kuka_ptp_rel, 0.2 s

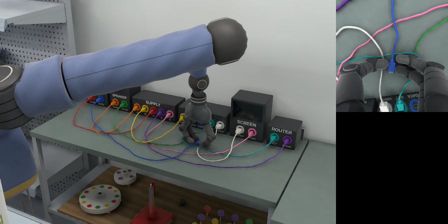R joints 108 43 -124 102 -66 8 60, 773 -313 6, 1 1 -100, 5 100 1, 16, tips 0 -20 158, 15 18 160, -15 19 160. Torso joints 674. Base. Camera -396 -1181 824, 68 60 -42, 65 -76 -2

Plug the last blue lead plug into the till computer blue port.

GRIP(9.2)
SET_thumb({thumb_x 0.0, thumb_y 1.5, thumb_z -0.2})
SET_index({index_x 0.0, index_y -2.7, index_z 0.0})
SET_middle({middle_x 0.0, middle_y -2.7, middle_z 0.0})
